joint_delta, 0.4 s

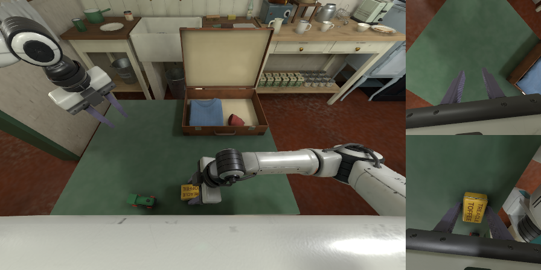R joints 51 27 -89 122 -127 70 -1, 260 41 19, -4 40 -91, -100 -8 1, 64. L joints 120 61 -121 112 94 -74 97, 463 303 201, 18 0 -98, 75 -65 14, 45. Torso joints 402. Base. Head 0 55. Camera 142 0 560, 57 0 -82, 0 -100 0

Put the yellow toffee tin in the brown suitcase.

R500500500500500500500495
